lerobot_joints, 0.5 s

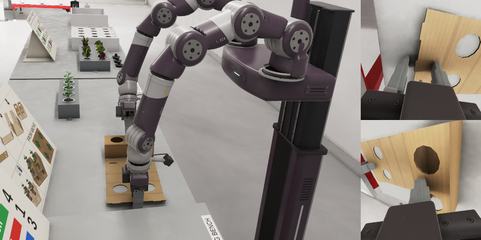R joints 3 67 37 56 61 41 -59, 472 -85 72, -1 58 -82, 1 -82 -58, 0. L joints 9 74 27 62 24 20 -32, 469 224 16, 0 -14 -99, 0 -99 14, 44. Torso joints 884. Base. Camera 571 1201 704, -20 -90 -39, -98 19 7
{"right_j1.pos": 3.4, "right_j2.pos": 66.7, "right_j3.pos": 37.4, "right_j4.pos": 56.4, "right_j5.pos": 61.3, "right_j6.pos": 41.1, "right_j7.pos": -59.3, "right_grip.pos": 0, "left_j1.pos": 9.3, "left_j2.pos": 74.3, "left_j3.pos": 26.8, "left_j4.pos": 61.8, "left_j5.pos": 23.8, "left_j6.pos": 20.2, "left_j7.pos": -32.1, "left_grip.pos": 47, "t1.pos": 884.4, "forward.pos": 0.0, "left.pos": 0.0, "turn_left.pos": 0.0}

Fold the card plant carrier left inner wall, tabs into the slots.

{"right_j1.pos": 3.3, "right_j2.pos": 67.6, "right_j3.pos": 37.1, "right_j4.pos": 55.9, "right_j5.pos": 61.1, "right_j6.pos": 40.9, "right_j7.pos": -59.1, "right_grip.pos": 0, "left_j1.pos": 6.2, "left_j2.pos": 70.2, "left_j3.pos": 28.0, "left_j4.pos": 65.3, "left_j5.pos": 24.8, "left_j6.pos": 18.9, "left_j7.pos": -29.9, "left_grip.pos": 47, "t1.pos": 883.6, "forward.pos": 0.0, "left.pos": 0.0, "turn_left.pos": 0.0}
